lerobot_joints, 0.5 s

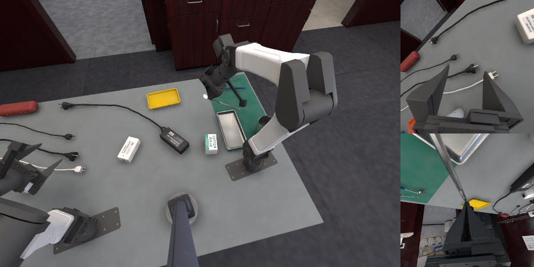R joints 1 -10 122 43 66 -36, 354 -251 94, 38 41 -83, -68 73 4, 2. L joints -49 -24 143 43 43 72, 301 344 120, 69 -32 -65, -71 -49 -51, 75. Camera -96 -25 628, 49 -19 -85, -37 -93 0
{"right_j1.pos": 0.9, "right_j2.pos": -9.9, "right_j3.pos": 122.0, "right_j4.pos": 42.6, "right_j5.pos": 66.5, "right_j6.pos": -36.3, "right_grip.pos": 2, "left_j1.pos": -49.1, "left_j2.pos": -23.8, "left_j3.pos": 143.4, "left_j4.pos": 42.7, "left_j5.pos": 42.8, "left_j6.pos": 71.8, "left_grip.pos": 100}

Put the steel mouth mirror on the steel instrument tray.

{"right_j1.pos": 0.9, "right_j2.pos": -22.6, "right_j3.pos": 131.9, "right_j4.pos": 39.8, "right_j5.pos": 75.2, "right_j6.pos": -17.4, "right_grip.pos": 0, "left_j1.pos": -49.1, "left_j2.pos": -23.8, "left_j3.pos": 143.4, "left_j4.pos": 42.7, "left_j5.pos": 42.8, "left_j6.pos": 71.8, "left_grip.pos": 100}
